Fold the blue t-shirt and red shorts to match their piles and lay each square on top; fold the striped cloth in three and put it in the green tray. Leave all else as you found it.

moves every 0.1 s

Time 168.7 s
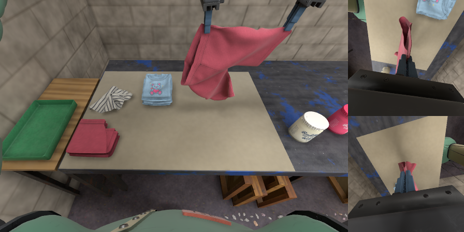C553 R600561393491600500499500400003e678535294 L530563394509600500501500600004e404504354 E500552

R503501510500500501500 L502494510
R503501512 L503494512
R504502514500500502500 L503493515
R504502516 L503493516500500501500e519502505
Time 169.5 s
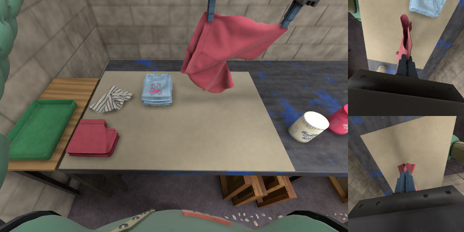C553 R605564407486599500500500400003e675537300 L534559408506600500501500600004e414504355 E500552

R507504523500501502500e489501518 L505491523500500501500e527504506
R508504524500501502500e488502519 L505491524500500501500
R507503524501500502500e488501518 L506490523501500502500
R507505523501500503500 L506490523
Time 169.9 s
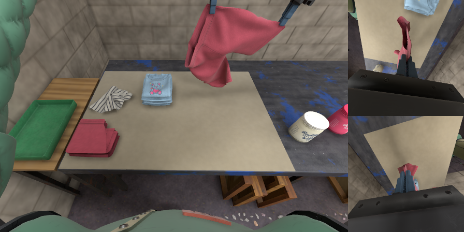C553 R608567418482598500499500400003e672537305 L537555418504600500501500600004e423503356 E500552

R507503522 L506490522501500501500
R507503522500500502500 L505491522500500501500
R506503522500500502500 L505492521500500501500e534506505
R507504521500500502500 L505492521
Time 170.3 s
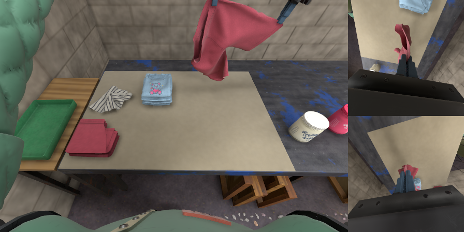C553 R612569427479598500499499400003e668538310 L539552428502600499501501600004e431504357 E500552

R506503519501500502500 L505491519501500501500
R506503517501500502500 L504492517
R505501515 L503492515501500501500
R503501513500500501500 L502493513
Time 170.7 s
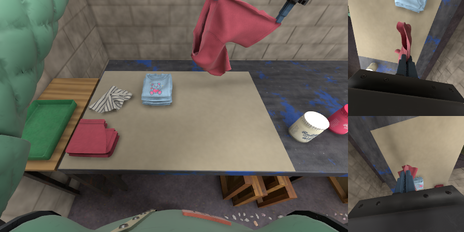C553 R614571435476597500499500400003e665539315 L542550436501600500501500600004e440505358 E500552

R503501511 L501494511
R503501509 L500495508
R502500506501500500500 L500496505500500501500
R501499503 L499497504
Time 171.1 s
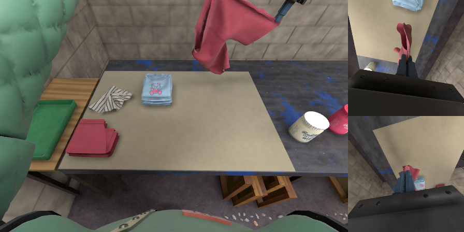C553 R615572439475597500499500400003e662540317 L543548440501600500501500600004e445505358 E500552

R501499500
hold
hold
hold
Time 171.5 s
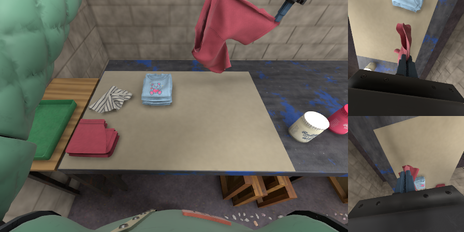C553 R616572440474597500499500400003e662540318 L543548441500600500501500600004e446506358 E500552

hold
hold
hold
hold
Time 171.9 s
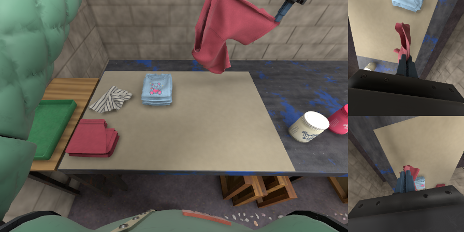C553 R616572440474597500499500400003e662540318 L543548441500600500501500600004e446506358 E500552

hold
hold
hold
hold
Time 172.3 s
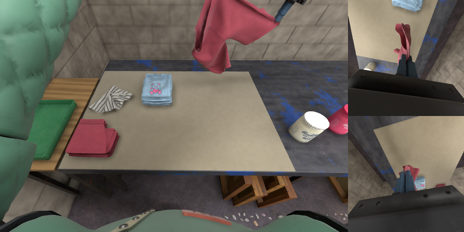C553 R616572440474597500499500400003e662540318 L543548441500600500501500600004e446506358 E500552

hold
hold
hold
hold
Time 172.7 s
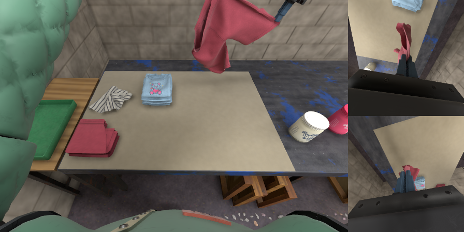C553 R616572440474597500499500400003e662540318 L543548441500600500501500600004e446506358 E500552

hold
hold
hold
hold
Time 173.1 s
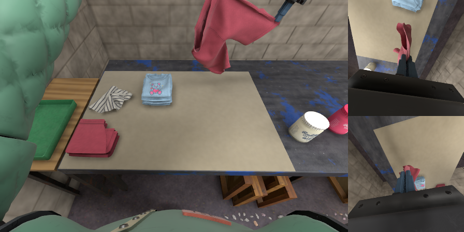C553 R616572440474597500499500400003e662540318 L543548441500600500501500600004e446506358 E500552

hold
hold
hold
hold
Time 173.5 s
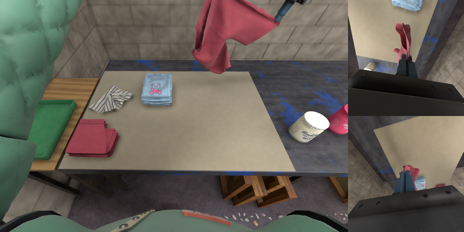C553 R616572440474597500499500400003e662540318 L543548441500600500501500600004e446506358 E500552

hold
hold
hold
hold
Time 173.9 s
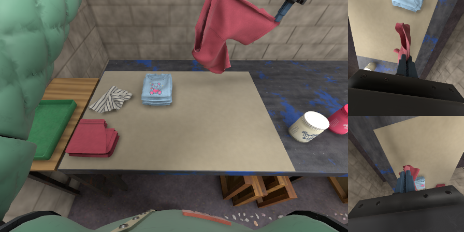C553 R616572440474597500499500400003e662540318 L543548441500600500501500600004e446506358 E500552

hold
hold
hold
R502499498e493499508 L499498498
R504499497 L502498497
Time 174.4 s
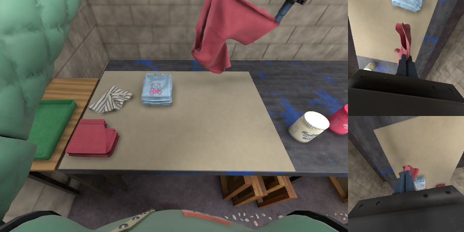C553 R616572440474597500499500400003e662539317 L544548441500600500501500600004e446506358 E500552

R507499495 L505499495e520505500
R509500494 L507499494
R512500493 L510499493
R514500493 L512500492
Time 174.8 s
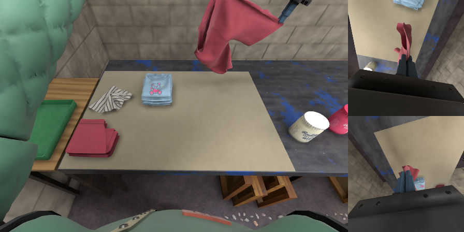C553 R620572438474597500499500400003e664539315 L548549439500600500501500600004e449505357 E500552

R517501492 L514501492
R519501491 L516501491
R521501489 L519501490
R523501489 L521501489
